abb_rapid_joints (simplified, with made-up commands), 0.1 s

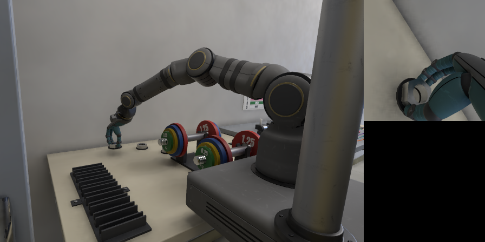R joints -4 68 23 52 -37 29 17, 678 178 45, -2 -3 -100, 96 27 -3, 36, tips 13 14 104, 20 63 105, 6 63 105. Torso joints 576. Base. Camera -157 437 301, 80 -57 -18, -57 -82 4
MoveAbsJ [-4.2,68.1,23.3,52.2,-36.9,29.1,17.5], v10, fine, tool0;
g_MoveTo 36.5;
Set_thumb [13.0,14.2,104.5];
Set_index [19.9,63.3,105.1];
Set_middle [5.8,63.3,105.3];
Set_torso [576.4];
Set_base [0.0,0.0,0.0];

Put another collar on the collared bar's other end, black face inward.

MoveAbsJ [-10.2,62.9,24.6,52.3,-37.2,46.4,11.8], v300, fine, tool0;
g_MoveTo 21.7;
Set_thumb [13.9,30.4,101.5];
Set_index [19.0,54.3,103.4];
Set_middle [5.4,54.2,103.1];
